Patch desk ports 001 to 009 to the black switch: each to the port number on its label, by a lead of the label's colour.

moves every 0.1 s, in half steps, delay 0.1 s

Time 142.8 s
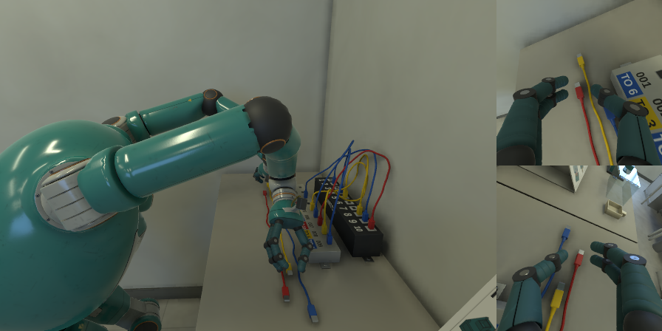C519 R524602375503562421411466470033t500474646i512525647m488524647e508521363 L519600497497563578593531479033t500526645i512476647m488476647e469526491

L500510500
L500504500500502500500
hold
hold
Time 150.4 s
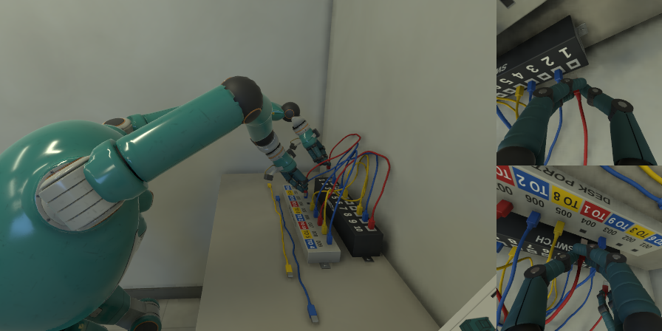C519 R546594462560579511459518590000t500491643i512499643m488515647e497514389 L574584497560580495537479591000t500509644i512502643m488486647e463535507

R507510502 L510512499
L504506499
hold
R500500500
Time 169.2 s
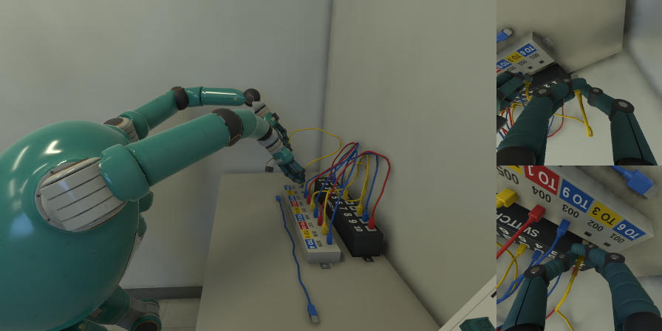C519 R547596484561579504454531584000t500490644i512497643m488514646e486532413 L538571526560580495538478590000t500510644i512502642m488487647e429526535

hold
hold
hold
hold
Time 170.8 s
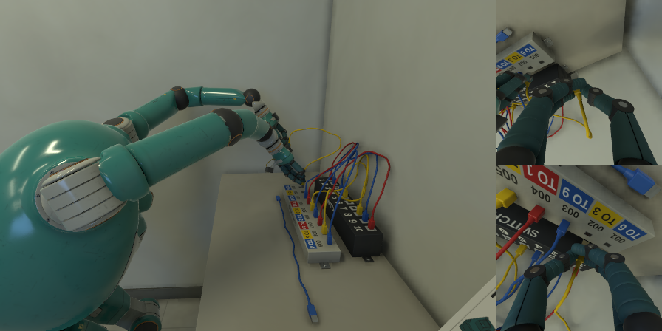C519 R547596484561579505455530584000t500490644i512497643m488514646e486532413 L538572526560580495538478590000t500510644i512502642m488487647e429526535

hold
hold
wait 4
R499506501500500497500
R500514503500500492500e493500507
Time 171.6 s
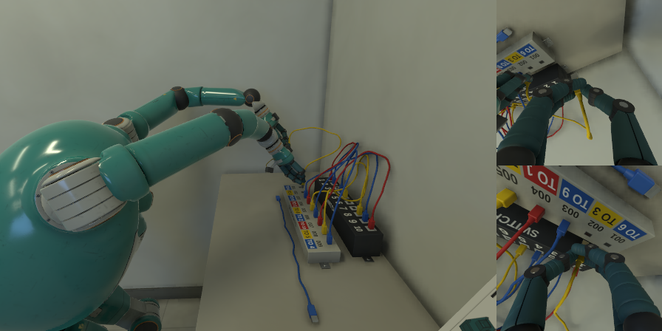C519 R547596484561579505455530584000t500490644i512497643m488514646e486532413 L538572526560580495538478590000t500510644i512502642m488487647e429526535

R500520503502500487500e493500510
R500522503502502487500e490504510
R499522501
R500512500500500497500
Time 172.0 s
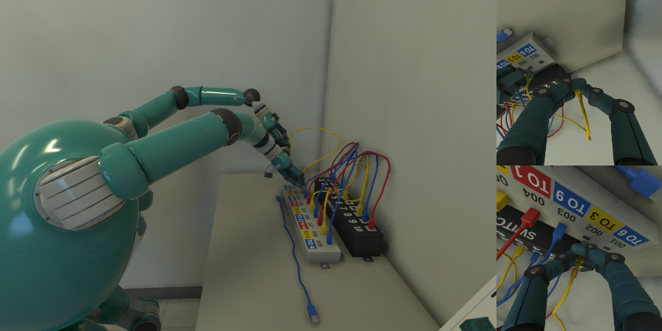C519 R547600485567574505458533584000t500490644i512497643m488514646e484533415 L538572526560580495538478590000t500510644i512502642m488487647e429526535

R500512500
R500512500
R500510500
R500510500t500514494i500494497m500480491
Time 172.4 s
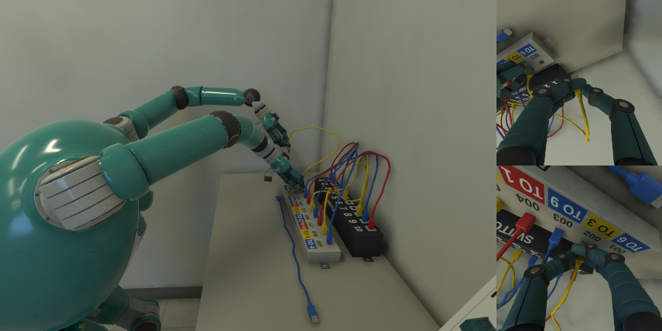C519 R547602485568573505458533584000t500490644i512497642m488513646e484534415 L538571526560580495538477590000t500510644i512502642m488487647e429526535

Rt500518491i500492495m500478489
Rt500521489i500489494m500475487
Rt500523487i500488493m500473486
Rt500526485i500486492m500470484
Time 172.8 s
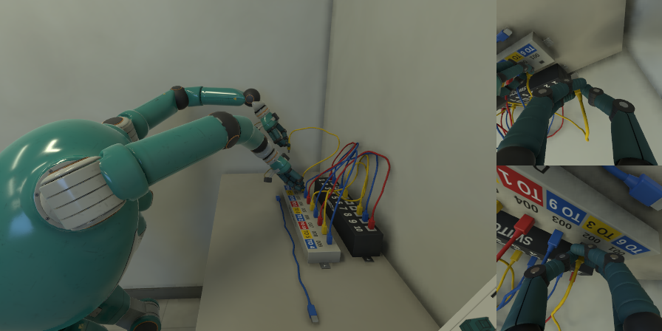C519 R547603485568573505458533584000t500491644i512496642m488513646e484535415 L538572526560580495538477590000t500510644i512502642m488487647e429526535

Rt500527484i500486491m500469483
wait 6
R500510500
R501516499
R501522499
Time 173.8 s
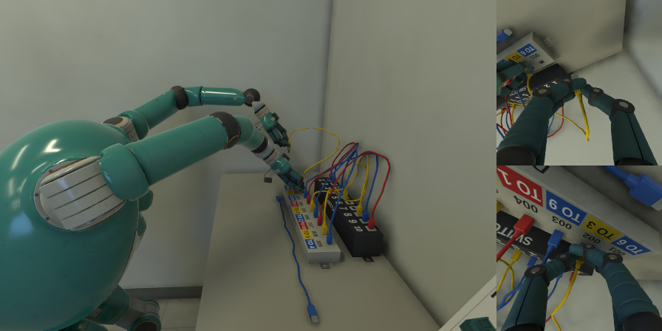C519 R547603485568573505458533584000t500491644i512494641m488513646e484535415 L538571526560580495538477590000t500510644i512502642m488487647e429526535

R501526499
R501530499
R501530499
hold
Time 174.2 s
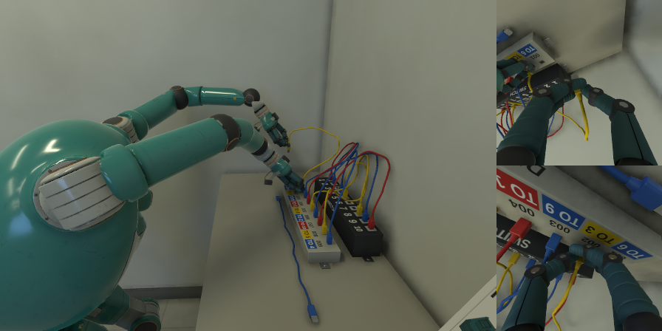C519 R547605485569573505458533585000t500491644i512494641m488513646e484536415 L538571526560580495538477590000t500510644i512502642m488487647e429526535

Rt500529481m500473487e510522496
R499522499
R499516499
R497510500
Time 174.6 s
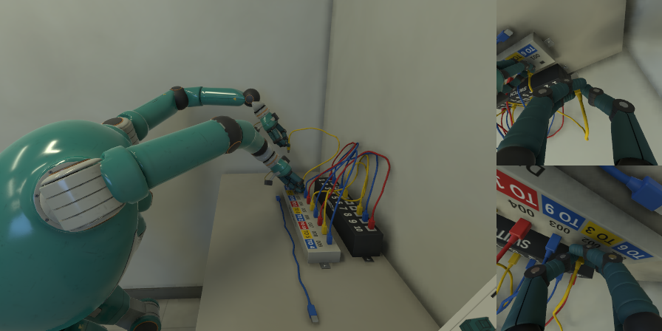C519 R547605485569573506458533585000t500491644i512494641m488513646e486537414 L538571525560580495538477590000t500510644i512502642m488487647e429526535

R497504500
R497500500
R496496501
hold
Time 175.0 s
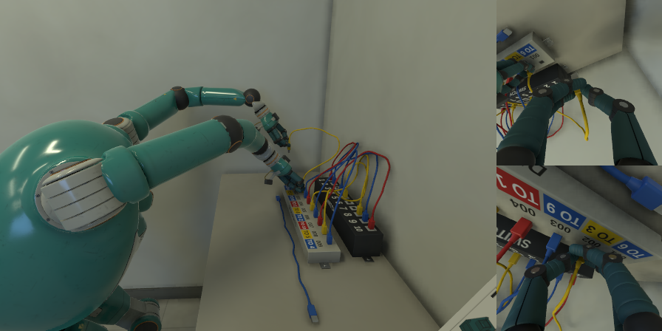C519 R547605484568573505458533585000t500492644i512494641m488514646e486537414 L538572526560580495538478590000t500510644i512502642m488487647e429526535

hold
Rt500522487i500490493m500478490
Rt500508496i500496498m500492497
Rt500499500i500501500m500501500
Rt500498500i500502500m500502500
Rt500498500i500503500m500503500
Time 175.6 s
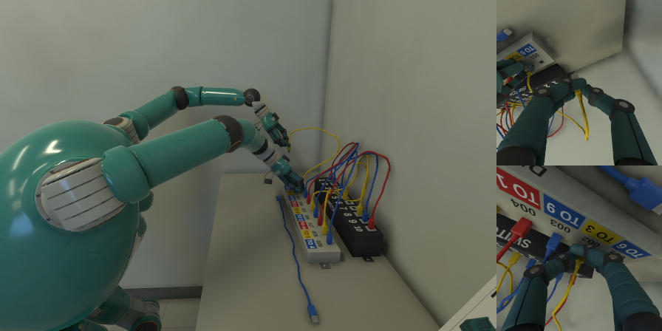C519 R547604485568574505458533584000t500489644i512495642m488515647e486537414 L538571526560580495538478590000t500510644i512502642m488487647e428526535

Rt500497500i500504500m500504500
Rt500496501i500516503m500505500
Rt500495501i500517504m500502500
Ri500515504m500499500
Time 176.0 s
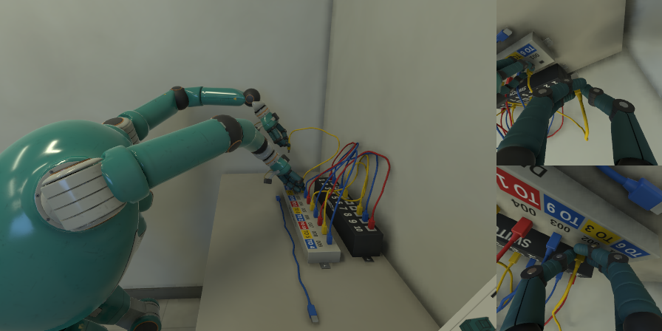C519 R547604485568574505458533584012t500485645i512507644m488520647e486536414 L538571526560580495538478590000t500510644i512502642m488487647e428526535

Ri500509502
Ri500507502m500498500
Rt500499500i500507502
Rt500499500i500507502
Ri500508502
Ri500509503 L501500499
R493496501 L503494486
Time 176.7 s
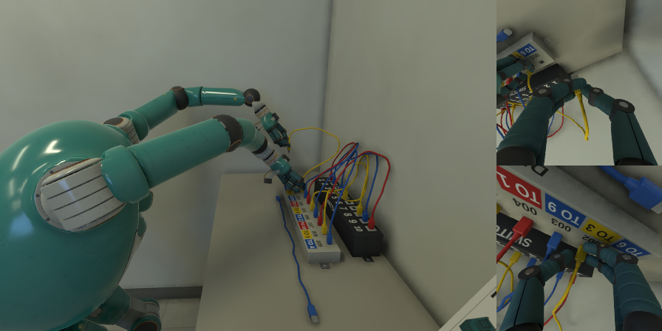C519 R547604485568573505458533584017t500482645i512514645m488518647e486536414 L538571526560580495538477590000t500510644i512502642m488487647e429526535

R483486499i500509503 L505484470
R468466497i500508502 L510472444e516474482
R456448491i500502500e491432487 L515462423e525470474
R453442473i500497499 L517454410e532470470
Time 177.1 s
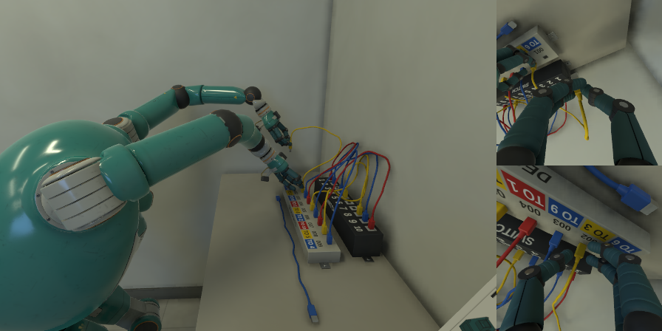C519 R542599484568574505458533584021t500482645i512522648m488518647e485527413 L540567517560579495538477590000t500510644i512502642m488487647e432522532

R461446452i500495499 L519452409
R474456428e521424434 L520450404
R485468410e533438418 L520454404
R491472399e539450407 L522458409t500490496m500521490
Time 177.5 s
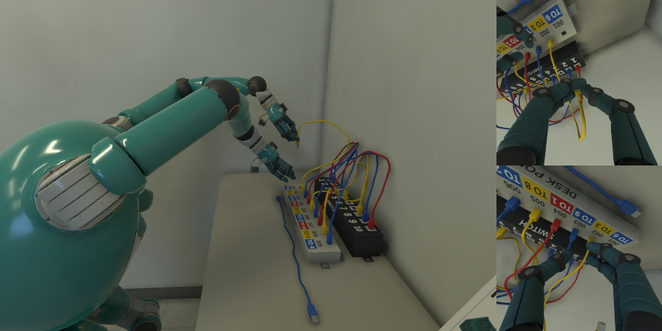C519 R535589475568573505458533584019t500482645i512519647m488518647e486514404 L544558500561579495537477590000t500510644i512502642m488487647e438517526

R491474396e539462401 L524470417
R489472398e539476395 L533496439
R491474399e529478399 L544526459
R493476405e523486402 L552554479
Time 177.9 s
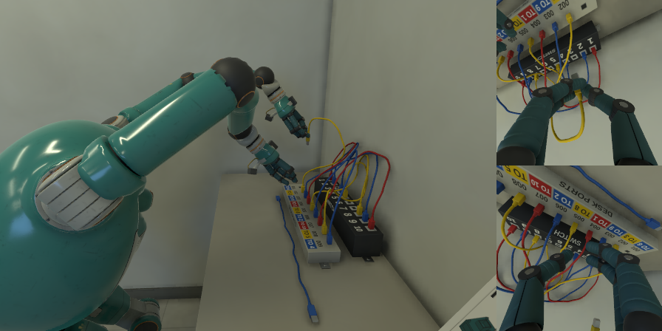C519 R532582450568573506458533584019t500482645i512518647m488518647e496504377 L551553481560580495537477590000t500511645i512502642m488487647e449514514

R493476413e519492406 L554568491
R494486432 L555578495t500487495i500502499
R497488456 L558576495t500489496i500501499m500520490
R498494480 L557574496t500487495i500502499m500522490
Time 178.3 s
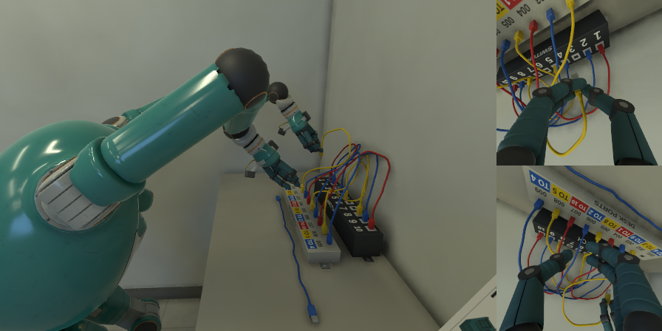C519 R531578434568573506458533584019t500482645i512518647m488518647e499503363 L562566479560580495537477590000t500511645i512502642m488488647e457520510

L554570496t500489495i500501499m500520490
L545562496t500486493i500503498m500523488
R501502501 L537550496t500486494m500522489
L526532498t500489495i500501500m500520490
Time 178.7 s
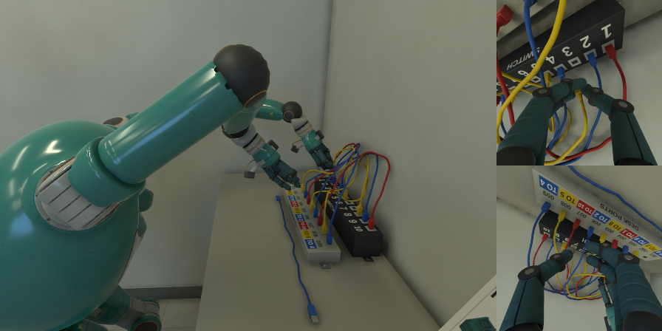C519 R531577431568573505458533584019t500482645i512518647m488518647e499502361 L573581478560580495538477590000t500510645i512503642m488488647e466532501

L516520499t500485493m500516494
L508508500
hold
hold
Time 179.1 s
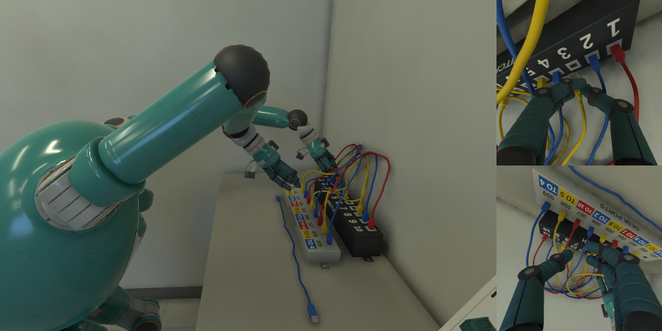C519 R531577431568573505458533584019t500482645i512518647m488518647e499502361 L577586478560580495538477590000t500509645i512502642m488486648e469536497

hold
hold
L499506501
L499514501500502500500
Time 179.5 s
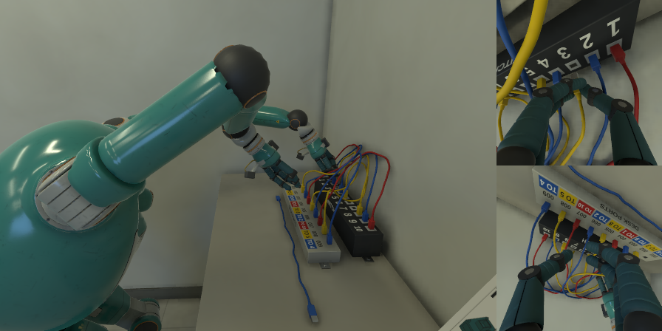C519 R531577431568573505458533584019t500482645i512518647m488518647e499502361 L577586478560579495538477590000t500509645i512502642m488486648e469536497

L500520503
L501520501503502500500
L500518500
L500514500
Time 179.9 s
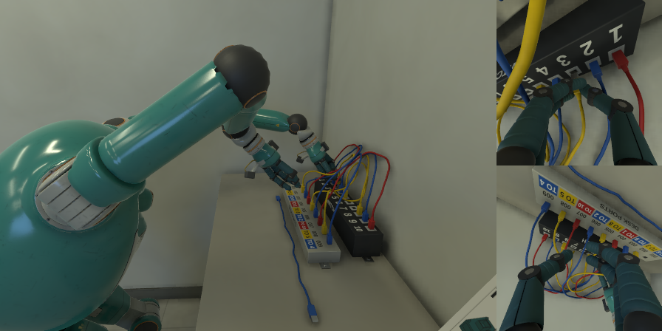C519 R531577431568573505458533584019t500482645i512518647m488518647e499502361 L577590478560580495539476589000t500509645i512502642m488486648e469538498

L500512500
L500512500
L500512500t500484492i500504498m500520492
L500512500t500481489i500506496m500523490
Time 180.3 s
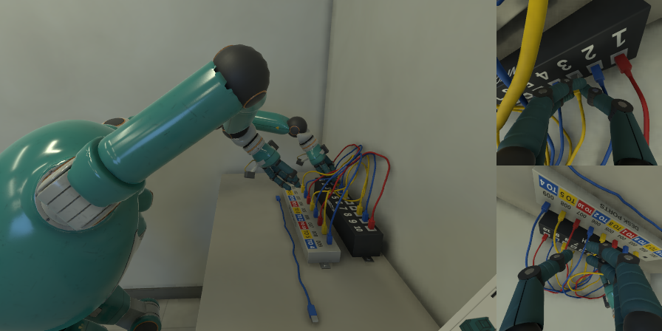C519 R531577431568573505458533584019t500482645i512518647m488518647e499502361 L577592478560579495539476589000t500509645i512502642m488486648e469539498

Lt500478487i500509495m500525488
Lt500475485i500511494m500528487
Lt500473483i500512493m500530485
Lt500471480i500514492m500533483
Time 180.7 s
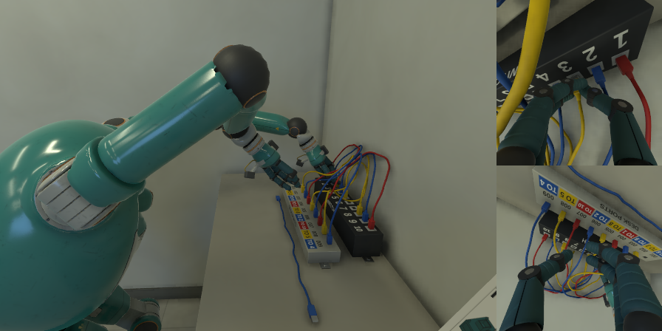C519 R531577431568573505458533584019t500482645i512518647m488518647e499502361 L577592478561579495539476589000t500508644i512504641m488486648e469540498

L500506503500500500500
L500508503499500493500
L499510501500500486500
L497512500501500483500
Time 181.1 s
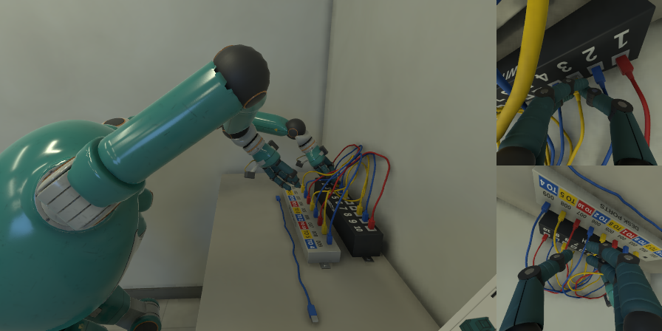C519 R531577431568573505458533584019t500482645i512518647m488518647e499502361 L577593478564577495538475589000t500507643i512505641m488486648e468539499

L497516500501500483500
L497518500
L499522499
L501526501
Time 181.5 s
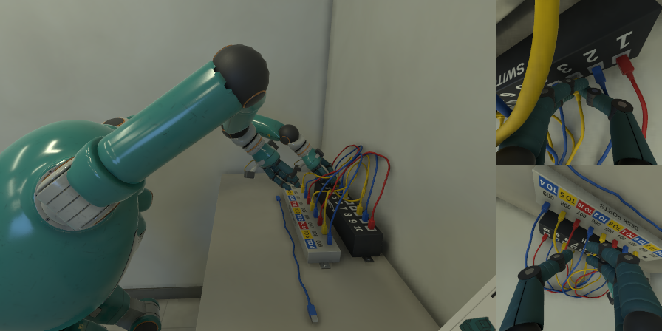C519 R531577431568573505458533584019t500482645i512518647m488518647e499502361 L577593478571570495535470589000t500507643i512505641m488486648e466538504

L501532501
L501536501
L501538501e506510492
hold
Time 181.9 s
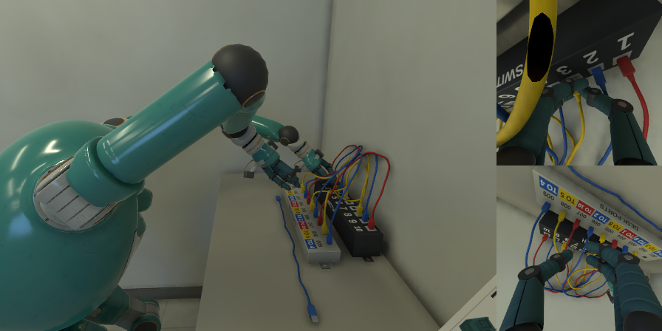C519 R531577431568573505458533584019t500482645i512518647m488518647e499502361 L577594478572569495535470589000t500507643i512505641m488486648e466539504

L501530499
L500524497
L499520499
L499514499
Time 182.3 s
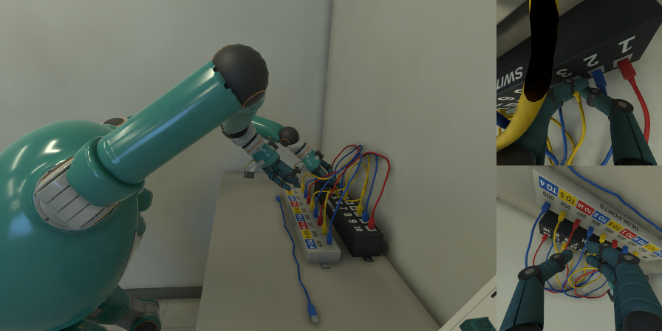C519 R531577431568573505458533584019t500482645i512518647m488518647e499502361 L577594478572569495535471589000t500507643i512505641m488486648e466539504

L499506499
L499502496
L499498496
hold
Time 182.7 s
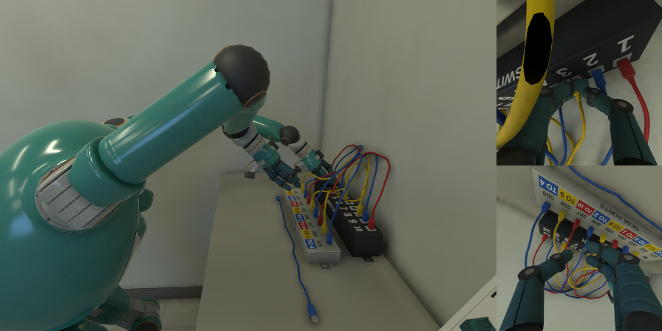C519 R531577431568573505458533584019t500482645i512518647m488518647e499502361 L577594478571570495535471589000t500507643i512505641m488486648e466538504

hold
R500502489497498503500 Lt500475484i500509494m500530485
R501506477493494507500 Lt500487493i500498500m500518492
R501512460485488514500 Lt500503500i500485504m500504497
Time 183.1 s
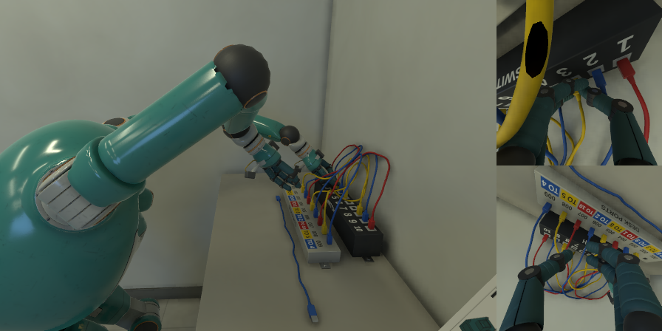C519 R531578429566575504455534583019t500482645i512518647m488518647e499502359 L577594478571571495535471589000t500508643i512504641m488486648e466538503

R503516448481484518500 Lt500509502i500480505m500499498
R504518439478482520500 Lt500509502i500483505
R504518436475480523500 L499498499t500508502m500499499
R504518436475480523500 L493494501t500504501
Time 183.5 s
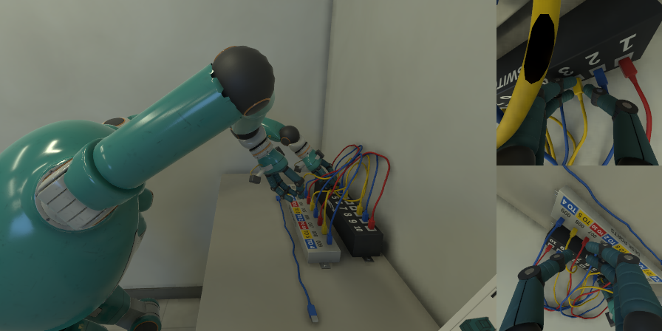C519 R532581418556583500442539572019t500482645i512518647m488518647e500503350 L577594478571571495535471589013t500516645i512487646m488485646e466538503

R504520436475480523500e497506459 L486488502t500501500
R504520436475480523500 L473474503t500499500
R504518436474480522500 L459460503501502501500
R504520436474480522500 L445442505506506503500t500499500
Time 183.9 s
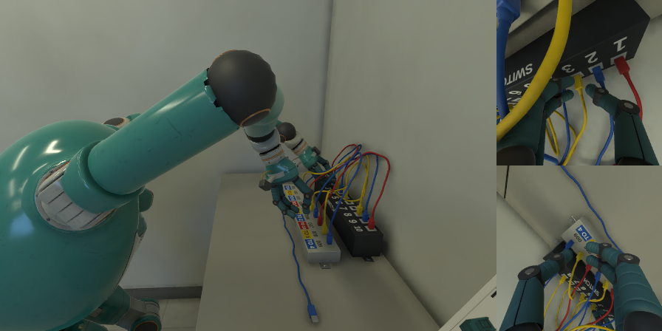C519 R533585403540591490424539552019t500482645i512518647m488518647e500506339 L571589478571571495536470588016t500517646i512485647m488484646e462532508

R504520436475480523500 L435434506508508506500t500499500i500499500
R504520436475480523500 L428426505508508506500e448440538
R502520438475480523500 L425424504510508507500e447438531
R502518443474480522500 L425426507511508509500
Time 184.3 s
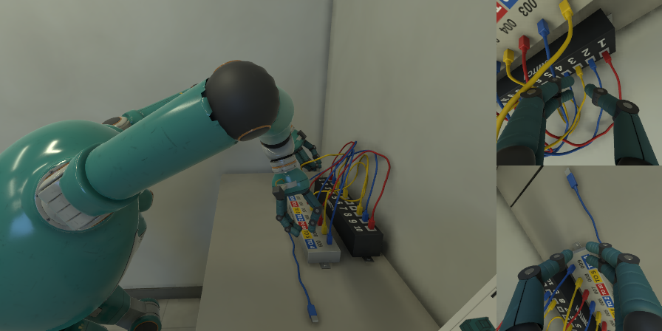C519 R533590389527594478411533532019t500482645i512518647m488518647e500509334 L556573479568574496542466584015t500517646i512484647m488484646e451520516

R505514452474480522500 L430434507511510509500
R504512463475480523500e507504516 L442456505515512510500
R502510470477480522500t500496500i500504500m500504500 L455482504518516513500
R502510473475480520500t500492500i500507500m500507500 L469510505522518515500
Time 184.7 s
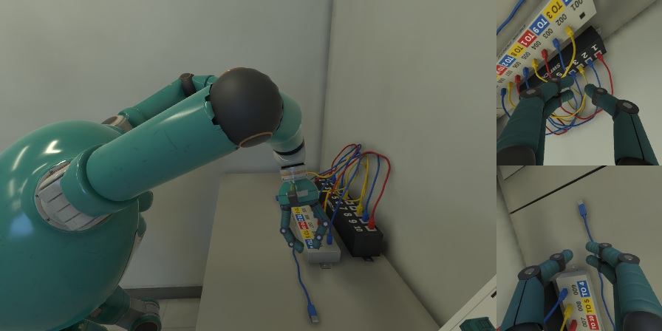C519 R534592381517592465404523515019t500482645i512518647m488518647e501510334 L544564480563578498550461578015t500517646i512484647m488484646e444514520

R504510475474480522500t500493500 L477526505525520518500
R502508476475480523500 L481536504526522519500
R501508475475480523500 L481536504526522516500
R501510475474480522500 L481536504526522516500
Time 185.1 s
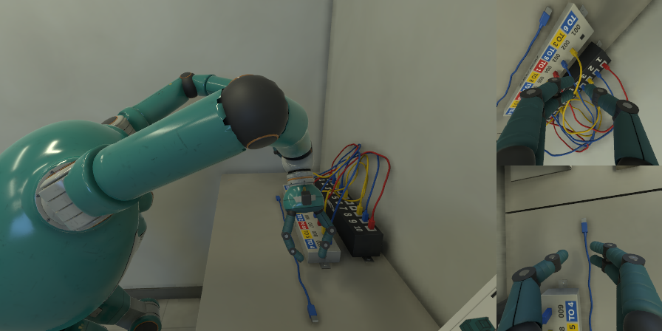C519 R534594374509586450400508497033t500475645i512524647m488524647e503512339 L538569481552585504567457561015t500517646i512484647m488484646e444513519

R502510476475480520500 L481536504526522516500
R502510476477480522500e509510527 L481538504528522518500e518496481
R501510475475480523500e507508529 L480538502528522518500
R501510475475480520500 L482534501525522518500
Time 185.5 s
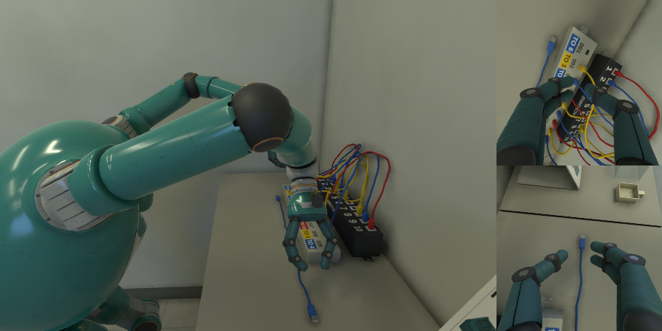C519 R534596369504577436402490482033t500474645i512525647m488525647e506515345 L534577482542590514581456540015t500517646i512484647m488484646e447513516

R502512476475482520500 L481536504525522518500
R502516482480484519500 L484532504526522516500
R500520486482486516500 L487530501526522516500
R499518493487490512500 L492524500526522516500
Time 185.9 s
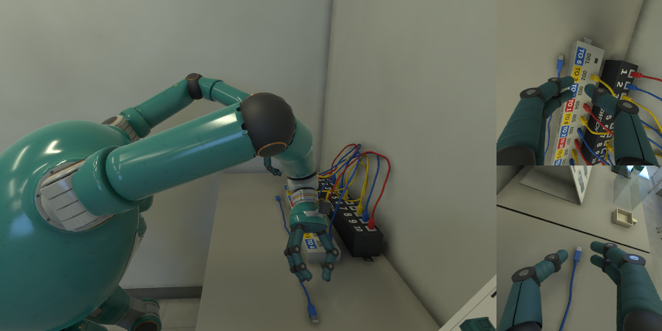C519 R535599364503565424408472473033t500474645i512525647m488525647e508519350 L530584483533591525591462517015t500517646i512484647m488484646e451514512

R500516497493492507500 L496520501528522518500
R500510500 L500518500526522516500
L500518500526522516500t500504500i500496500m500496500
L500516500526522516500t500509500i500491500m500491500e523500463
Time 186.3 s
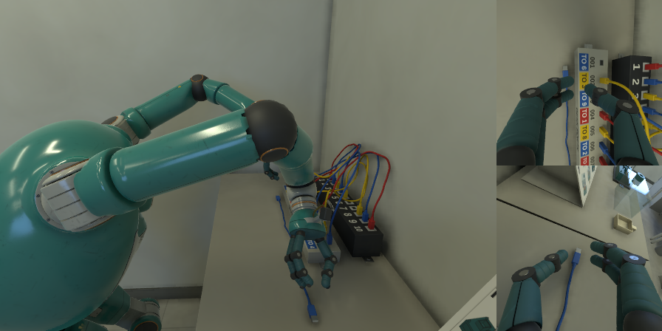C519 R535602363503562421411467470033t500474645i512525647m488525647e509522353 L529589483526588540597475493016t500517646i512484647m488484646e458515504

R500500500 L500516500526522516500
L500516500526522516500
L500516500526522516500
L500516500528522518500
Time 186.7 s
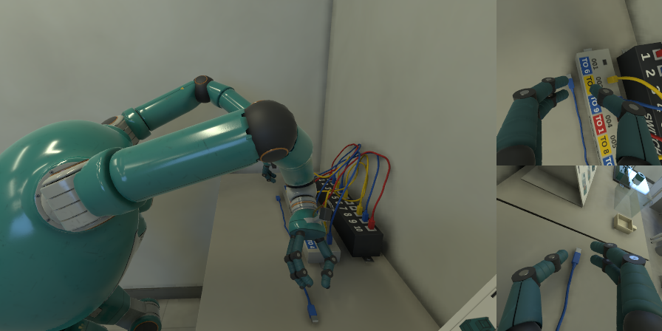C519 R535602363503562421411467470033t500474645i512525647m488525647e509522353 L529592484522583551596489475032t500525646i512476647m488476646e461515498

L499518501528522518500
L499518501526522516500
L500516500525522515500
L500518500526522516500
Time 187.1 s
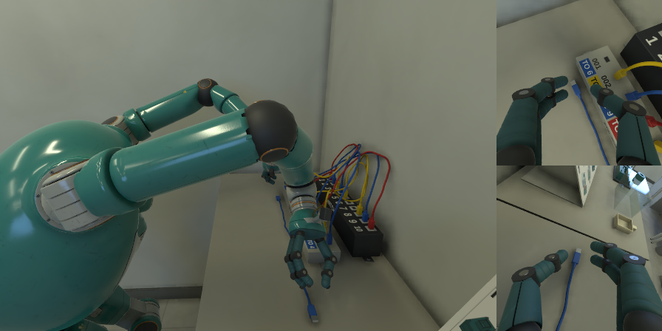C519 R535602363503562421411467470033t500474645i512525647m488525647e509522353 L529595484521574563591508460033t500525646i512475647m488475646e465518491

L497520500525520518500
L497522500522518515500
L499524501519516512500
L500522500514512509500
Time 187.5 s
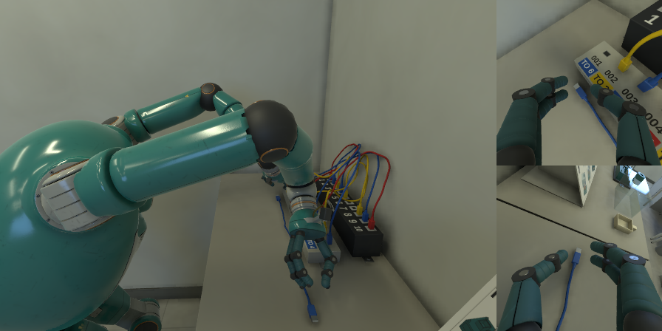C519 R535602363503562421411467470033t500474645i512525647m488525647e509522353 L529599484523565573582527450033t500525646i512475647m488475646e469521485

L500516500508508506500
L500508500
hold
hold
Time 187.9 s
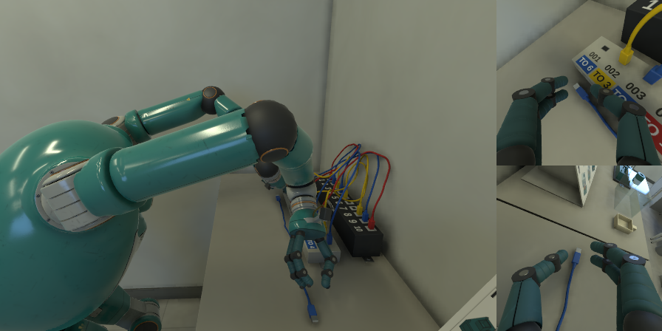C519 R535602363503562421411467470033t500474645i512525647m488525647e509522353 L529602484524562575579533448033t500525646i512475647m488475646e470523483

R497508497t500504500i500495500m500495500
R497518494t500505500i500494500m500494500
R496526493497502500500i500494500
R495530491t500505500i500496499m500496499
R495532491t500506498i500494498m500495498
